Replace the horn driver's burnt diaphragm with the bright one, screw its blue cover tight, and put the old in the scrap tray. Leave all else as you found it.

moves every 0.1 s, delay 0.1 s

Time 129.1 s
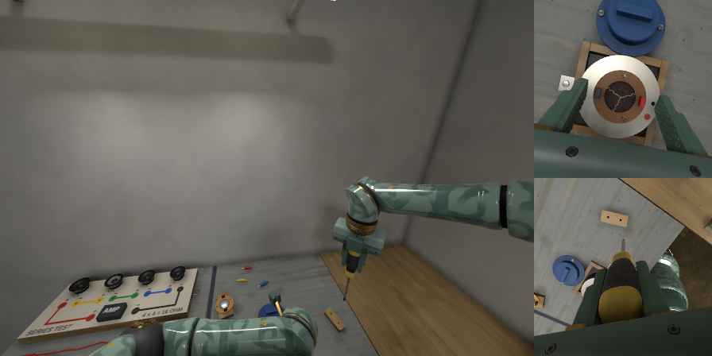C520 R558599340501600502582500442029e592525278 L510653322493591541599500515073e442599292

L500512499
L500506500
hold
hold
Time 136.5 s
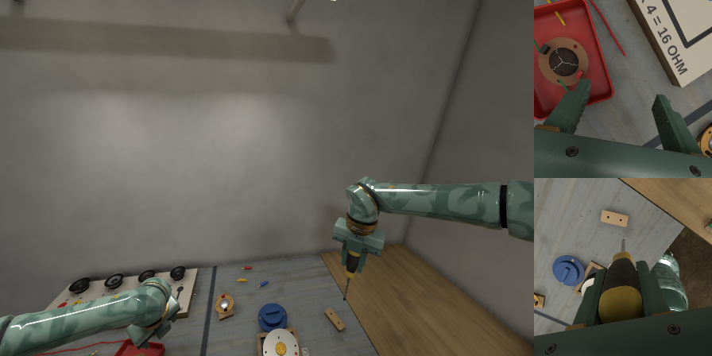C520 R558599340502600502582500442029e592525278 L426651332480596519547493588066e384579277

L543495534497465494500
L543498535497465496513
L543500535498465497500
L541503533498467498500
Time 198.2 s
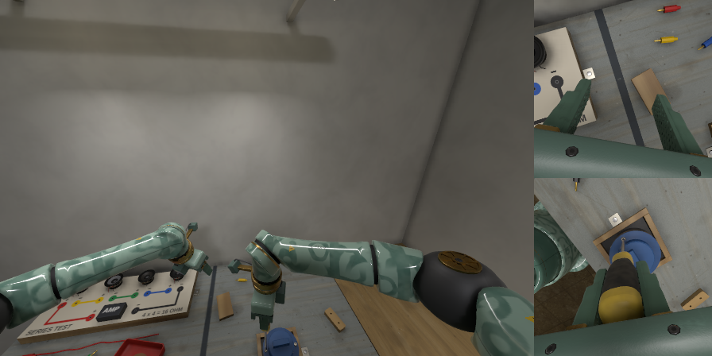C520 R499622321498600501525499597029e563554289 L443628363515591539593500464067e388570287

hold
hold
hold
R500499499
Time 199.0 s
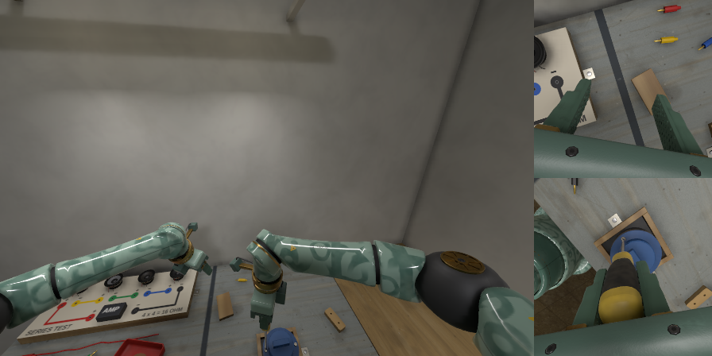C520 R499622321497600500500500600029e563552289 L443628363515591539593500464067e388570287

R500499500500442499500
R500499500500441500500
R500499500500441500500
R500499500500441499500
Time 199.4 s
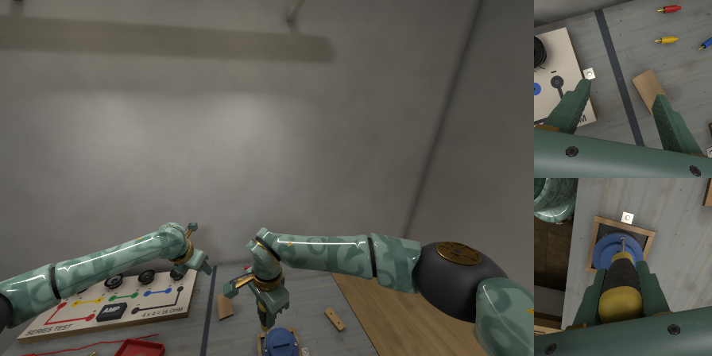C520 R499622321498600498423500564029e561548289 L443628363515591539593500464067e388570287

R499499500500441499500
R499499499500442500500
R500499499500441500500
R500499500500441499500
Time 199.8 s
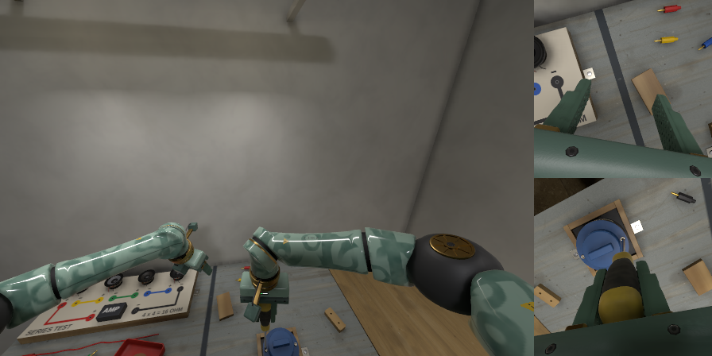C520 R499622321501600498402500481029e559545289 L443628363515591539593500464067e388570287

R500499500500441499500
R500499499500441500500
R500499499500440500500
R500500499500440499500
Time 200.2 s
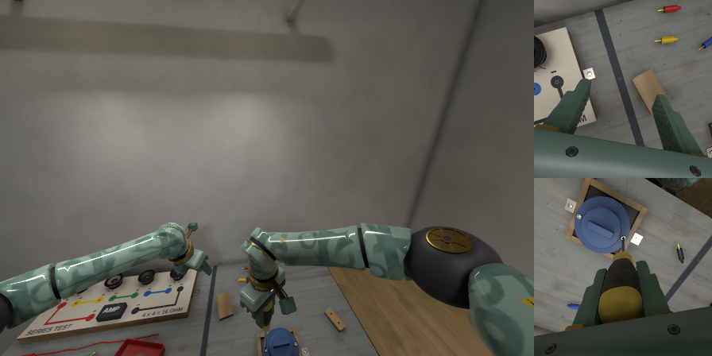C520 R499622321502600500453501412029e557542289 L443628363515591539593500464067e388570287

R500500499499441499500
R500499500499441499500
R500499499500441500500
R500499499500441500500
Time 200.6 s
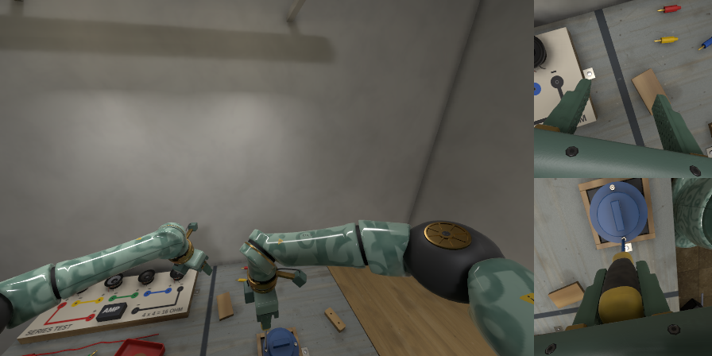C520 R499622321503600501529500404029e556540289 L443628363515591539593500464067e388570287

R501499499500441499500
R501499500500441499500
R501500500499442499500
R501501499499441499500
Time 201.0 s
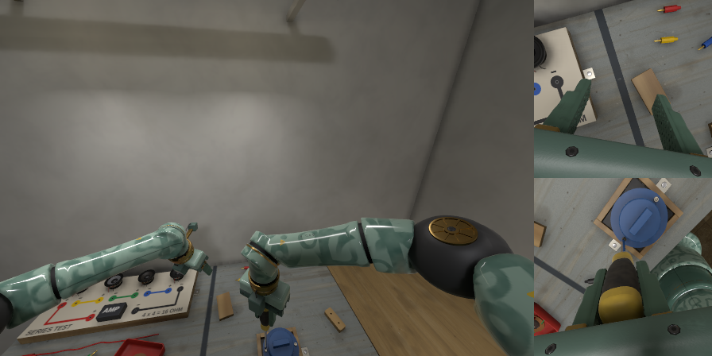C520 R499622320501600503596500473029e557538289 L443628363515591539593500464067e388570287

R500501499500450500500
R500502500500490500500
R500502500500534500500
R500502499500555500500
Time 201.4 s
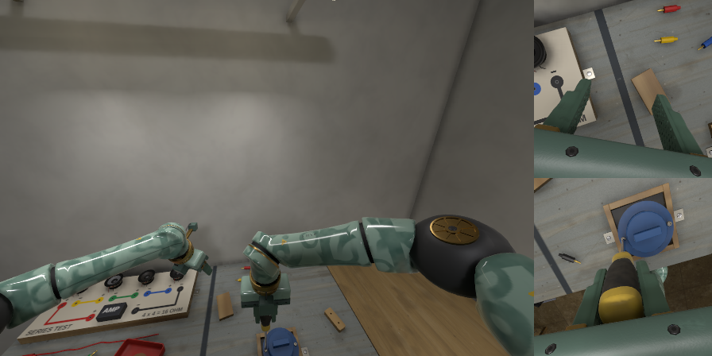C520 R499622321500600503600500500029e557538289 L443628363515591539593500464067e388570287

R500502499501559501500
R500501500501560501500e500508501
R499501500500560501500
R499501500500560501500
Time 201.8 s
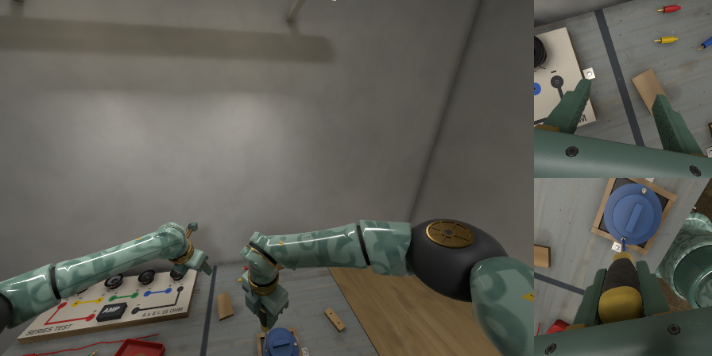C520 R499623321503600502564500424029e557540289 L443628363515591539593500464067e388570287

R500501500501560501500
R500501500501560501500
R500501500501561501500
R500501500501560501500
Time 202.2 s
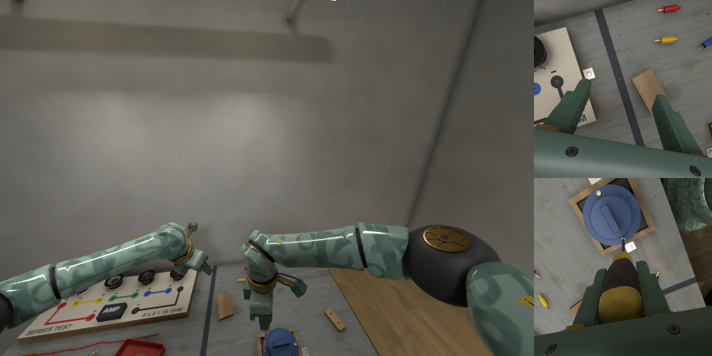C520 R499623321503600499470500405029e557543289 L443628363515591539593500464067e388570287

R500501500501560501500
R500501501501560501500
R500501501500559501500
R500501500501560501500
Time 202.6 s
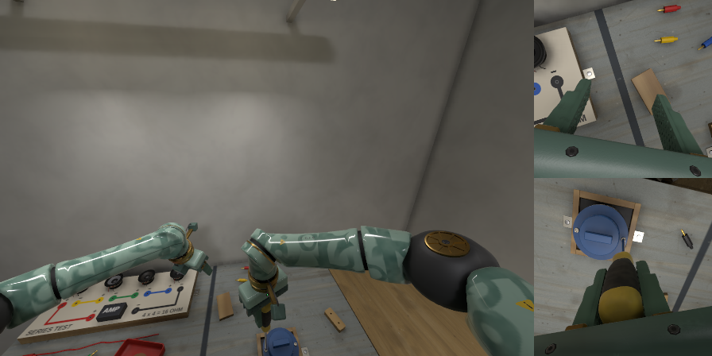C520 R499623321502600497407500463029e558545289 L443628363515591539593500464067e388570287

R500502500501560501500
R501502500501559501500
R501502500501560501500
R500502500500560501500
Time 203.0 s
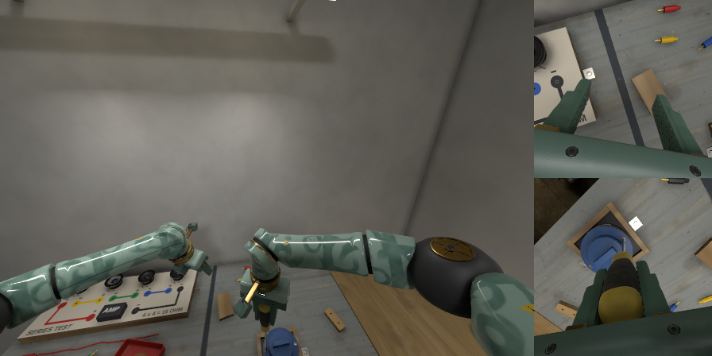C520 R499623321499600498408500539029e560547289 L443628363515591539593500464067e388570287

R500502500500560500500
R500502500500560500500e506513499
R501502500501560501500
R501502499501560501500
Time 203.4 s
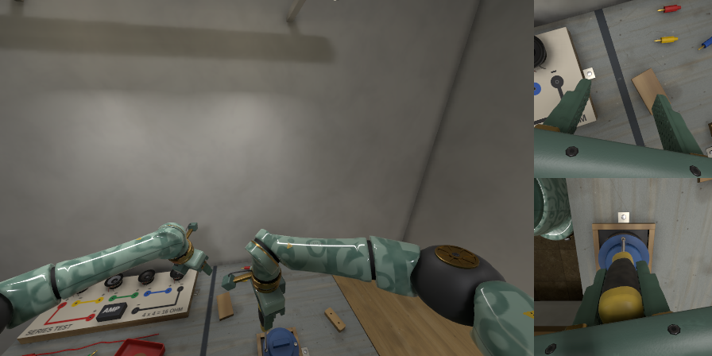C520 R499622321498600500484500599029e563552289 L443628363515591539593500464067e388570287

R501502500500556501500
R501502500500535501500
R500502500500513500500
hold
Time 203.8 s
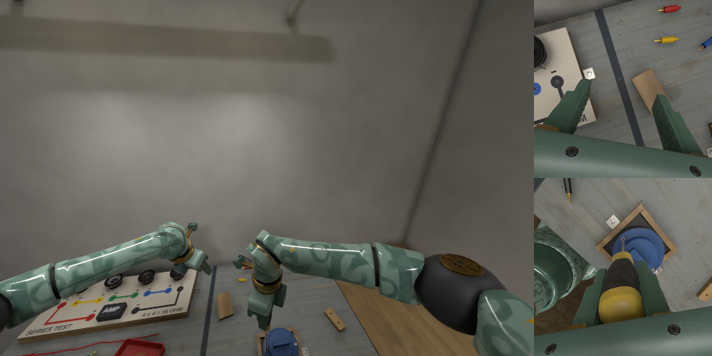C520 R499622321498600501536500593029e564554289 L443628363515591539593500464067e388570287

hold
R501500499
R501498499500496500500
R500497500500476500500
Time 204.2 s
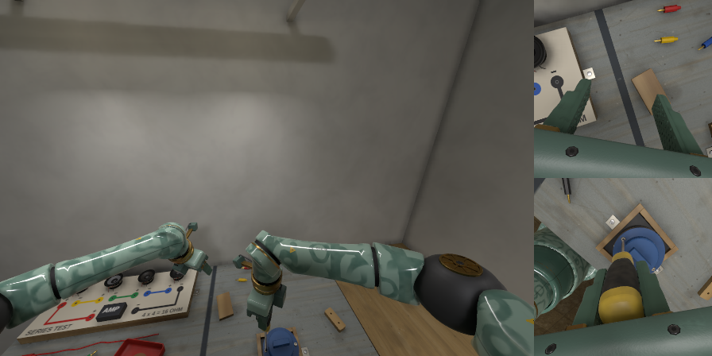C520 R499622320498600501535499594029e564554289 L443628363515591539593500464067e388570287

R500498500500454499500
R500499500500442499500
R500499500499441500500
R500499500500442500500
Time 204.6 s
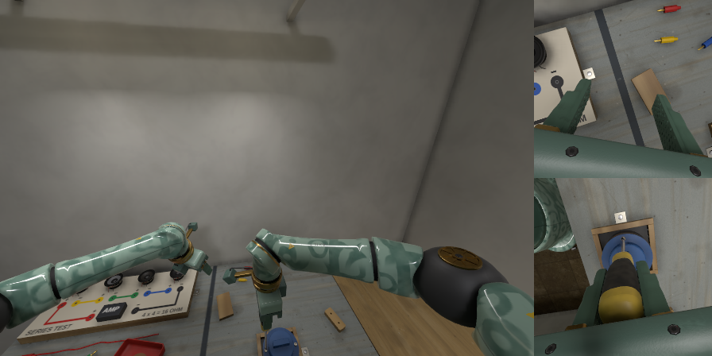C520 R499622321498600499468500595029e563551289 L443628363515591539593500464067e388570287

R500499500500441500500
R499499499500440499500
R499499499500440499500
R500499500500440500500
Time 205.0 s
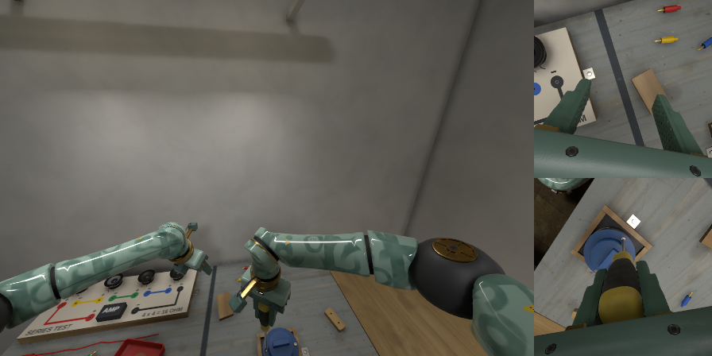C520 R499622321500600498403501524029e560547289 L443628363515591539593500464067e388570287

R500499500500442500500
R500499500500441500500
R500499499500441500500
R500500499500441499500
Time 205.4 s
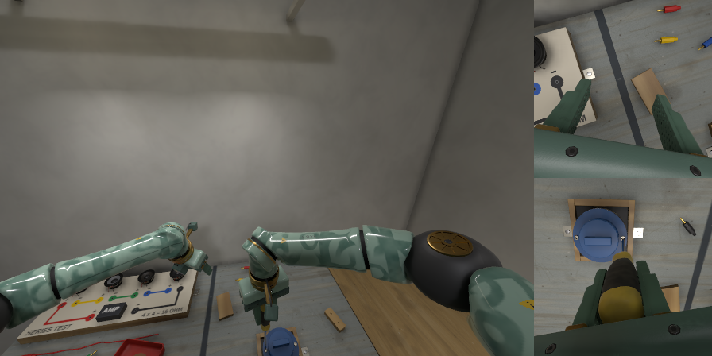C520 R499622321501600498413500450029e558544289 L443628363515591539593500464067e388570287

R500499499500440499500
R500499499500441500500
R500499499500440500500
R501499500500441500500
